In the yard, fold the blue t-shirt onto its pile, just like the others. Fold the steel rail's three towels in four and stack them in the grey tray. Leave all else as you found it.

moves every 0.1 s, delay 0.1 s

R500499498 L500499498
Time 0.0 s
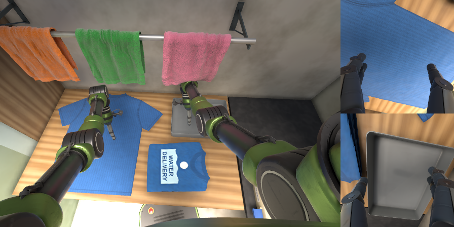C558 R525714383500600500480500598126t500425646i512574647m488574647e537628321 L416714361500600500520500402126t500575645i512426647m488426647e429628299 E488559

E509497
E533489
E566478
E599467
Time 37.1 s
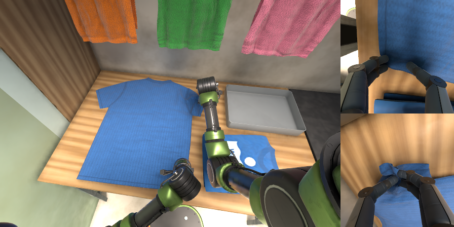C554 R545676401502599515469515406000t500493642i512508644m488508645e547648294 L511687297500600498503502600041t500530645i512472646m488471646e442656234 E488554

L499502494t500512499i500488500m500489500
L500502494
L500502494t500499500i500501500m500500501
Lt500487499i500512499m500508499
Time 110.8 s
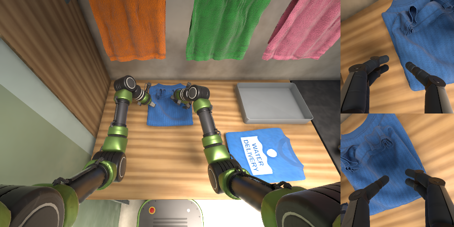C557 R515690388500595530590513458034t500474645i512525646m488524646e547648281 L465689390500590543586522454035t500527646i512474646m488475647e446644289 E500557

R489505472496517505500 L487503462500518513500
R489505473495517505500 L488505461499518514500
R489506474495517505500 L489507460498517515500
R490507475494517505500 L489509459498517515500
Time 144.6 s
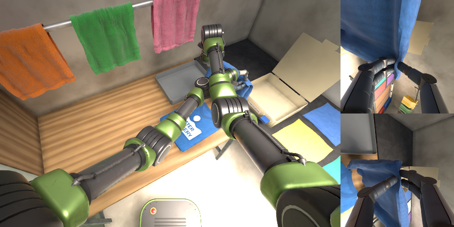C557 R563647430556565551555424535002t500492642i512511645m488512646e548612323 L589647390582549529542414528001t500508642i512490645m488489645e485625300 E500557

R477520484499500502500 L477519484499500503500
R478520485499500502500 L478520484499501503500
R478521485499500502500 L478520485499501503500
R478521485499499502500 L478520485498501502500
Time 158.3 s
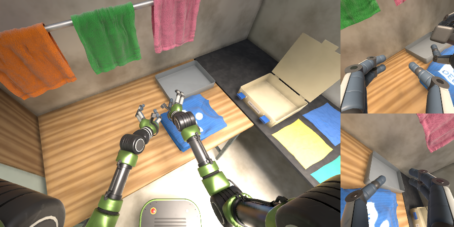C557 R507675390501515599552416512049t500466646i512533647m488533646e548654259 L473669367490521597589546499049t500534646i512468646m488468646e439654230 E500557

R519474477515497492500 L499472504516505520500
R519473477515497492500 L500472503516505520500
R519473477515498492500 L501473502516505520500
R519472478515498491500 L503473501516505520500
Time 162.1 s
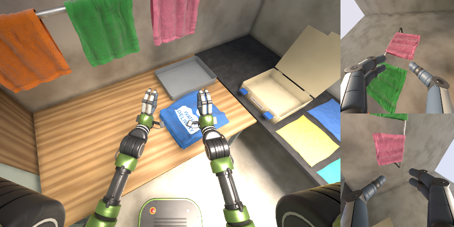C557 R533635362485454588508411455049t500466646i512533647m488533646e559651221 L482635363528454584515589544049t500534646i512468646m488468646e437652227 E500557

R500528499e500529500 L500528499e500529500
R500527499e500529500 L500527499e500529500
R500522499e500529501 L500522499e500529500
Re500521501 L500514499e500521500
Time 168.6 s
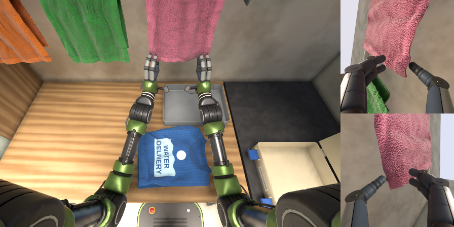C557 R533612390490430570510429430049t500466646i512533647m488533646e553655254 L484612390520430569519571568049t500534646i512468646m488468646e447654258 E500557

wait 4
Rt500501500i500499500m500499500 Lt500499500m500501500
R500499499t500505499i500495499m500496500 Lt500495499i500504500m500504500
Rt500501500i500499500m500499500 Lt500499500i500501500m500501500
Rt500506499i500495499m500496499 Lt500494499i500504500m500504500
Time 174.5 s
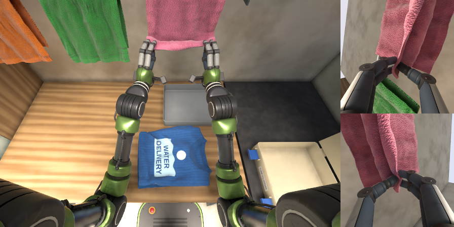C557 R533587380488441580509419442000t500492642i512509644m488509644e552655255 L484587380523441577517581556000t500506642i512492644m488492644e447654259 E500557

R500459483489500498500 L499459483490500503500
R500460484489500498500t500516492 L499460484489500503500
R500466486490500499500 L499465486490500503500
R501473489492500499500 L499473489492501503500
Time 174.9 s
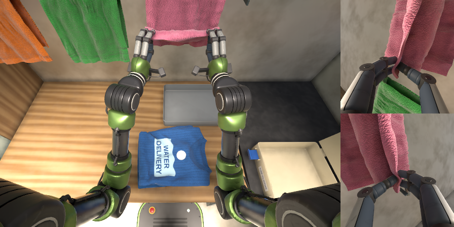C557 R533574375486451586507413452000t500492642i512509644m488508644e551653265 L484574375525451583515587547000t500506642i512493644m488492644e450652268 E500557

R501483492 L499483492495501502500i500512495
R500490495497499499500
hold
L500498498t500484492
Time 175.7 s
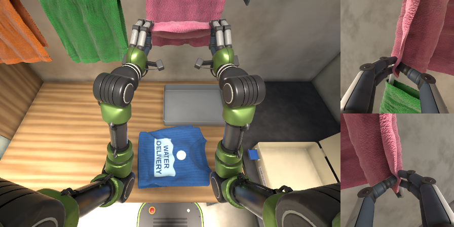C557 R534567372485458590506409459000t500492642i512509644m488508644e549650274 L483567373527458586513591540000t500506642i512493645m488492645e453650276 E500557

B479500500
L500498495500500500500 B467500500
B457500501
B448500501
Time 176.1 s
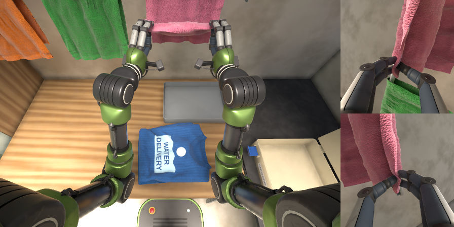C557 R534568371485459590506409459000t500492642i512509644m488508644e549650271 L483568371527458587513591540000t500506642i512493645m488492645e453650273 E500557

B441500501
B437500500
B435500501
B434499501
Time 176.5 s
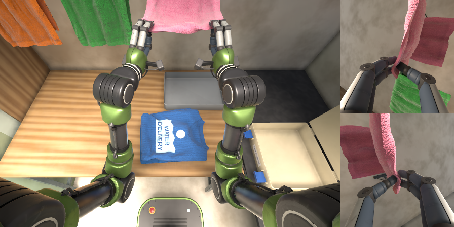C557 R533567372485458590506409459000t500492642i512509644m488508644e549650274 L483567372527458587513591540000t500506642i512493645m488492645e453650276 E500557

B435499501
L500499498 B438500500
B443500500
B451500501
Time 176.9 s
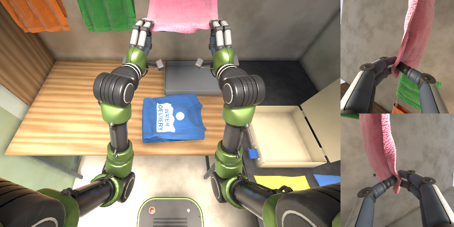C557 R533567372486458590506409459000t500492642i512509644m488508644e549650275 L483567373527458587513591540000t500506642i512493645m488492645e453650277 E500557

B460500501
B471500500
B482500500
hold
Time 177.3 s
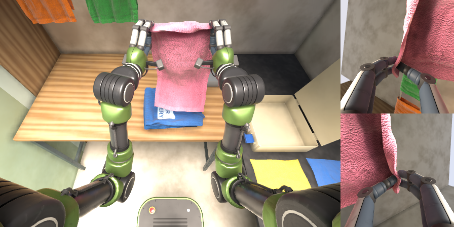C557 R534567373485458590506409459000t500492642i512509644m488508644e549650276 L483567373527458587513591540000t500506642i512493645m488492645e453650278 E500557

hold
B500500500
hold
hold
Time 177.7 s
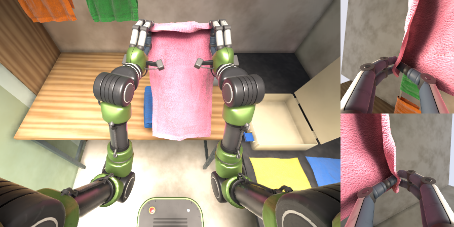C557 R534568373485459590506409459000t500492642i512509644m488508644e549650274 L483568373527458587513591540000t500506642i512493645m488492645e453650276 E500557

hold
hold
hold
hold
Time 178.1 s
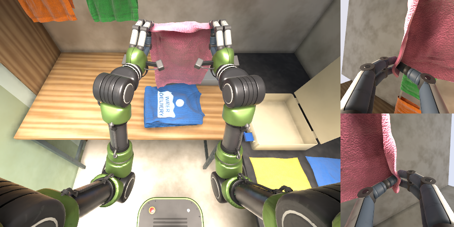C557 R533567372485458590506409459000t500492642i512509644m488508644e549650275 L483567372527458587513591540000t500506642i512493645m488492645e453650277 E500557

hold
hold
hold
hold
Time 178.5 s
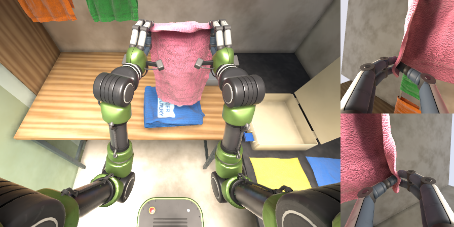C557 R534567372485458590506409459000t500492642i512509644m488508644e549650274 L483568373527458587513591540000t500506642i512493645m488492645e453650276 E500557

hold
hold
hold
hold
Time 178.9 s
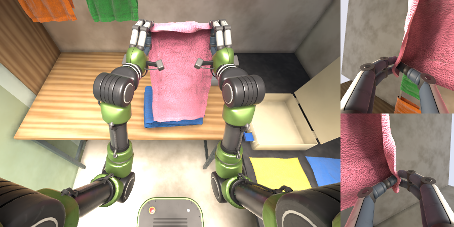C557 R533567372485458590506409459000t500492642i512509644m488508644e549650274 L483568373527458587513591540000t500506642i512493645m488492645e453650276 E500557

hold
hold
hold
hold
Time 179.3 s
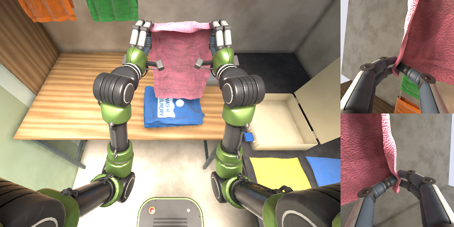C557 R534567372485458590506409459000t500492642i512509644m488508644e549650274 L483568373527458587513591540000t500506642i512493645m488492645e453650276 E500557

hold
hold
hold
hold
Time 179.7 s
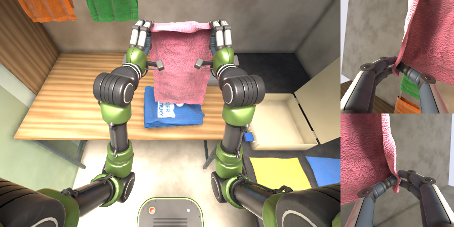C557 R534567372485458590506409459000t500492642i512509644m488508644e549650274 L483568373527458587513591540000t500506642i512493645m488492645e453650276 E500557

hold
hold
hold
hold
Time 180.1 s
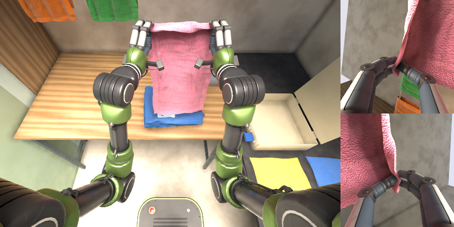C557 R534567372485458590506409459000t500492642i512509644m488508644e549650274 L483568373527458587513591540000t500506642i512493645m488492645e453650276 E500557

hold
hold
hold
hold
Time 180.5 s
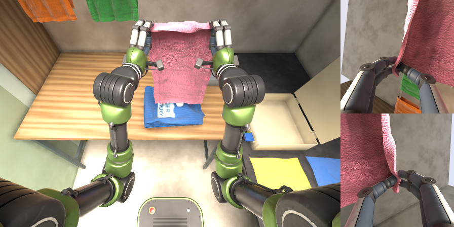C557 R534567372485458590506409459000t500492642i512509644m488508644e549650274 L483568373527458587513591540000t500506642i512493645m488492645e453650276 E500557

hold
hold
hold
hold
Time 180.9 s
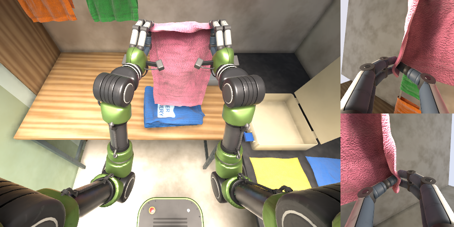C557 R534567372485458590506409459000t500492642i512509644m488508644e549650274 L483568373527458587513591540000t500506642i512493645m488492645e453650276 E500557

B500503500
B500511500
B500521500
B500530500
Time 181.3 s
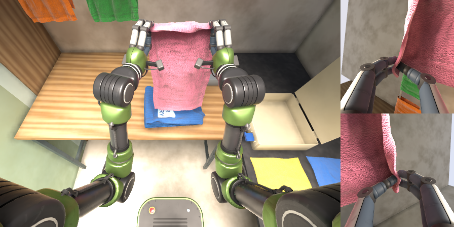C557 R533568372486458590507409459000t500492642i512509644m488508644e548650274 L483567373528458587512591540000t500506642i512493645m488492645e452650276 E500557

B501538500
B501546500
B501553499
B500558499
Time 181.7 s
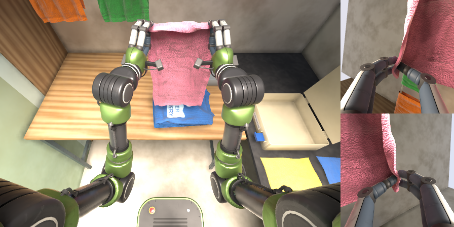C557 R533567372485458590506409459000t500492642i512509644m488508644e548650275 L483567373527458587513591540000t500506642i512493645m488492645e452650276 E500557

B500562499
B500566500
B501568500
B501569500
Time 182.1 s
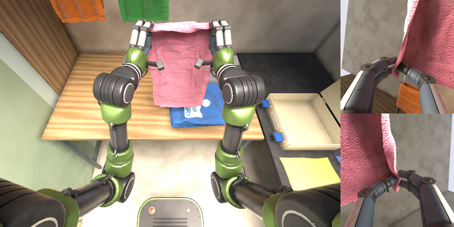C557 R533567372485458590506409459000t500492642i512509644m488508644e549650274 L483567373527458587512591540000t500506642i512493645m488492645e453650276 E500557

B501569499
B501568499
B501564500
B500560500
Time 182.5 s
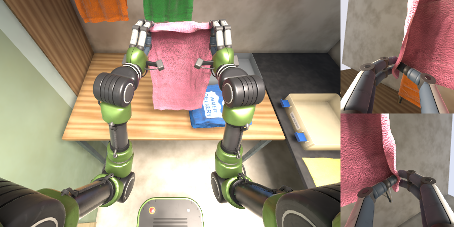C557 R534567372485458590506409459000t500492642i512509644m488508644e550650274 L484568373527458587513591540000t500506642i512493645m488492645e454650276 E500557

B500555500
B500548499
B500541500
B500533500
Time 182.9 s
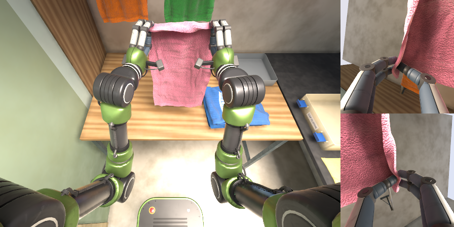C557 R534567372485458590506409459000t500492642i512509644m488508644e550650274 L484567373527458587513591540000t500506642i512493645m488492645e454650276 E500557

B501525500
B501515500
hold
hold
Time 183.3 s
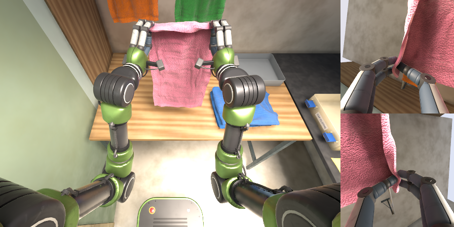C557 R534567372485458590506409459000t500492642i512509644m488508644e551650274 L484568373527458587513591540000t500506642i512493645m488492645e455650276 E500557

hold
hold
hold
hold
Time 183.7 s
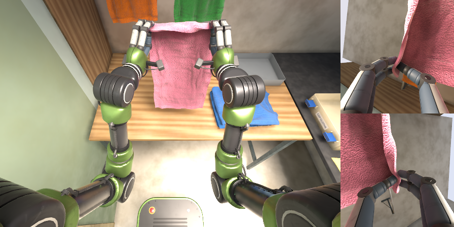C557 R533567372486458590506409459000t500492642i512509644m488508644e548650274 L483567373528458587512591540000t500506642i512493645m488492645e452650276 E500557

hold
hold
hold
hold
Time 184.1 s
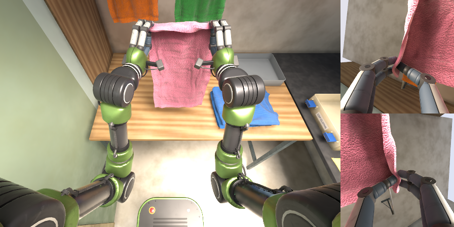C557 R534567372485458590506409459000t500492642i512509644m488508644e550650274 L484568373527458587513591540000t500506642i512493645m488492645e454650276 E500557

hold
hold
hold
hold
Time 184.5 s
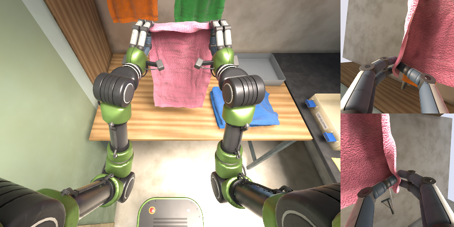C557 R533567372485458590506409459000t500492642i512509644m488508644e549650274 L483568373527458587513591540000t500506642i512493645m488492645e453650276 E500557

hold
hold
hold
hold
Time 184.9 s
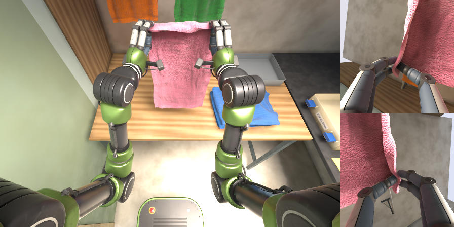C557 R534567372485458590506409459000t500492642i512509644m488508644e549650274 L483568373527458587513591540000t500506642i512493645m488492645e453650276 E500557

hold
hold
hold
hold
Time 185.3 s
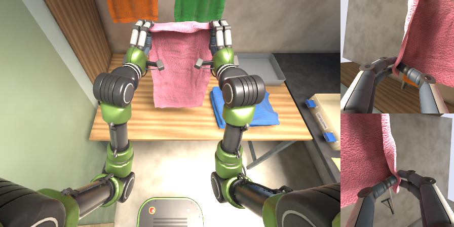C557 R534567372485458590506409459000t500492642i512509644m488508644e549650274 L483568373527458587513591540000t500506642i512493645m488492645e453650276 E500557

hold
hold
hold
hold
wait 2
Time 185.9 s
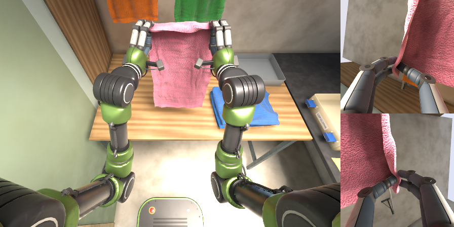C557 R534567372485458590506409459000t500492642i512509644m488508644e549650274 L483568373527458587513591540000t500506642i512493645m488492645e453650276 E500557

hold
hold
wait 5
R500504498498500500500 L500504498499500500500
R500510497497500499500 L500510498497500501500
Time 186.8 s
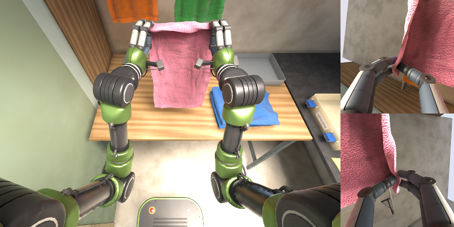C557 R534567372485458590506409459000t500492642i512509644m488508644e549650274 L483568373527458587513591540000t500506642i512493645m488492645e453650276 E500557

R500519497494500499500 L500519497494500502500
R500525496492500499500 L500525496492500503500
R500529496490500499500 L500529496490500503500
R500531495490500499500 L500531496490500503500
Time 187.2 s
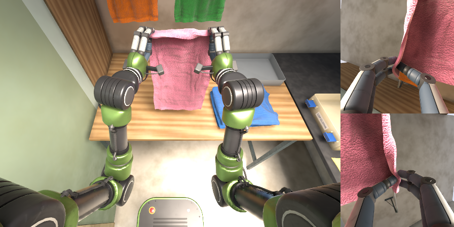C557 R534574372485465592505406465000t500492642i512509644m488508644e550651272 L484574372528464589511593534000t500506642i512493645m488492645e452650274 E500557

R500532495490500498500 L499531496490500503500
R500532495490500498500 L500532495490500503500
R499532495489500498500 L500532495490500503500
R499532495489500498500 L500532495490500503500
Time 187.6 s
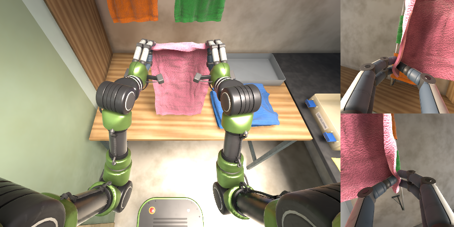C557 R534584371485475596504403476000t500492643i512508644m488508644e550653266 L483584371529476592507597523000t500506643i512493645m488492645e451652270 E500557

R500532497490500498500 L500532497490500503500
R500532500491500499500 L500532500491500503500
R500531506493500499500i500488495 L500531506493499502500
R500529511494500499500 L500529512494499502500
